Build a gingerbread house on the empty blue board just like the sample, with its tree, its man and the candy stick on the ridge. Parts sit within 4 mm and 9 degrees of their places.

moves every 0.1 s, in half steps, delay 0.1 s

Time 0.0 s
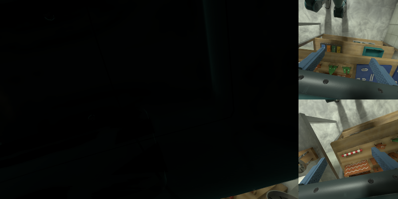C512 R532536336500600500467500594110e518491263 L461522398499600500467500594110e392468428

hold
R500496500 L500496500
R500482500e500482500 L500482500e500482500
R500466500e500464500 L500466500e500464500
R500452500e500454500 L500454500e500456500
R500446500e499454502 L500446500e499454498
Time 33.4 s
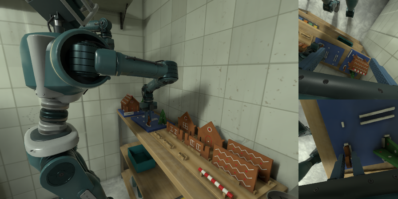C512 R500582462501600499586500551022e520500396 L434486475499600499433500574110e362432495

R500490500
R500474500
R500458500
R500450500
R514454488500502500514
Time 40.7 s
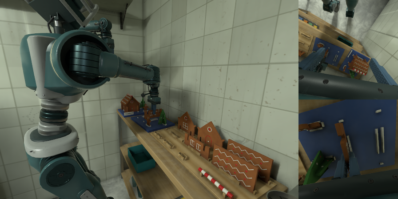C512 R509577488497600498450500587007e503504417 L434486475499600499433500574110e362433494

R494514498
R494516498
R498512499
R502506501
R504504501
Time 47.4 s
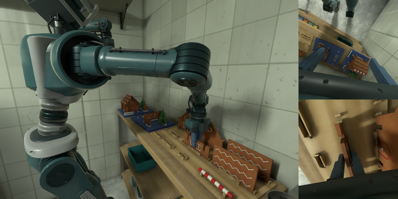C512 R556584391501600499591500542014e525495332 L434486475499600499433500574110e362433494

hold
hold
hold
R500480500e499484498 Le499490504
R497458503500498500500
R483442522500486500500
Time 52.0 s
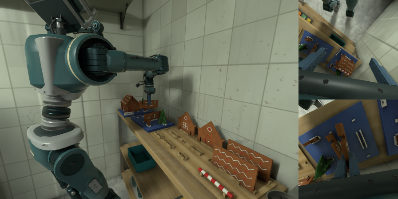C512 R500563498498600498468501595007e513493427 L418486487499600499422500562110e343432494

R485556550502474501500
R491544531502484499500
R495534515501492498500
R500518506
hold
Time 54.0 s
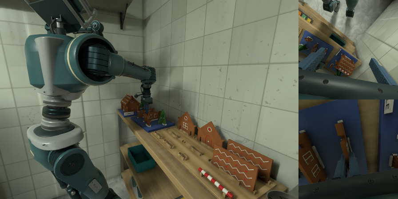C512 R497582509500600500450500587007e500505437 L418486486500600499422500562110e343432494

hold
hold
R500498500
R500484500
R500468500
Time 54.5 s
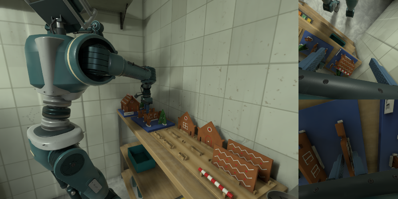C512 R497582509500600500450500587022e500505437 L418486486499600499422500562110e343432494

R500458500
R503454497500502500540
R511452483500514500500
R524448470501526498500
R530446461501534498500
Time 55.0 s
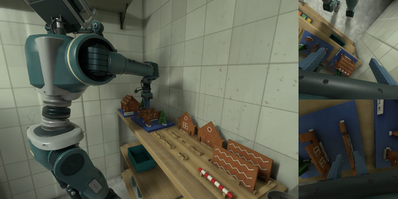C512 R497571507500600501454500589032e505499434 L418486487500600499422500562110e343432494

R531448459501536498500e542456458
R534450456501536498500
R537454453502536499500
R538460449502536499500
R541464447501536498500
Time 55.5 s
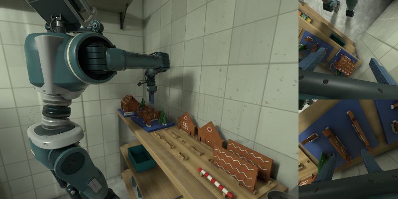C512 R507557496503600502486498599062e517488422 L418486486499600499422500562110e343431495

R541470446501536498500
R542476444502536499500
R545484440502536499500
R547488441502536499500
R545494440502536499500
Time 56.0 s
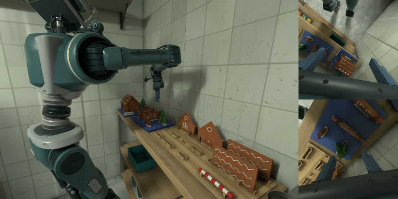C512 R518549480506600503521496598062e526483405 L418486486500600499422500562110e343431495

R545498440502536499500
R545500440502536499500
R545500440502536499500
R547500441504536499500
R547498441504536499500
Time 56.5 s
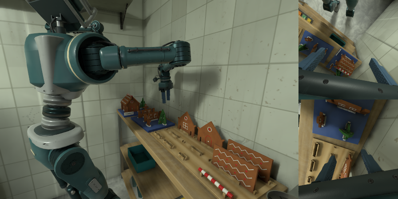C512 R531548464508600504553492584062e531483387 L418486486500600499422500562110e343431495

R545500440502534499500
R546500438502536499500e499496441
R547502439504536499500
R544502442504534499500
R541508447504532499500
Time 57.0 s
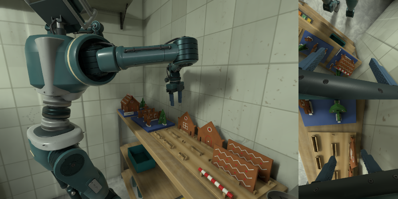C512 R544548447511599505579488561062e531483370 L418486487499600499422500562110e343432494

R537516455504528499500
R525522472502518499500
R512524487501510498500
R506516495
hold
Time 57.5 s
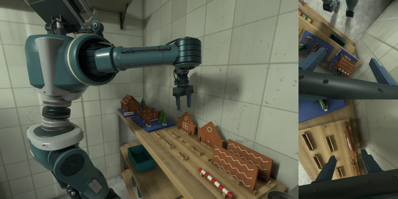C512 R552553437513599506590486542062e530486362 L418486486500600499422500562110e343432494

hold
hold
R499520502
R501540502499500502500
R504550501
R506548502
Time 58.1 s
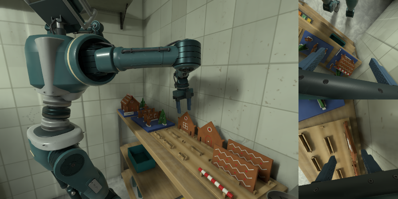C512 R553558437513599505590486542062e531487363 L418486486499600499422500562110e343432494

R505542504
R505534504
R502518501
R500506500
hold
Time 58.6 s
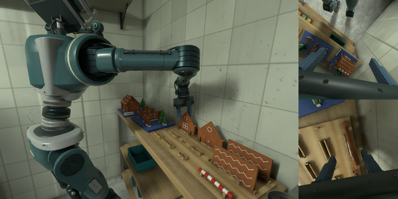C512 R554568437512599505590487542062e531490365 L418486487499600499422500562110e343432494

R500500500502500501460
R500498500502500501460
R500498500500500500460
R500500500500500500460
R500500500500500500460
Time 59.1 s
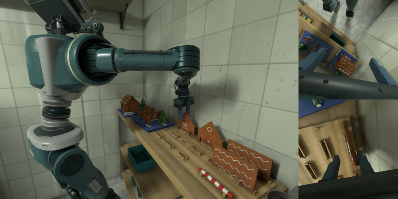C512 R554568437512599506590487542038e531490365 L418486486499600499422500562110e343432494

R500500500500500500467
hold
hold
hold
hold
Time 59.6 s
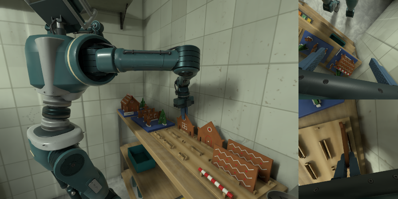C512 R554568438512599506590486542007e531490365 L418486487499600499422500562110e343432494

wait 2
R500480500e501488498
R499458502e499482498
R492438514499500502500e499478502
R484426526498498501500
R476418539497496503500
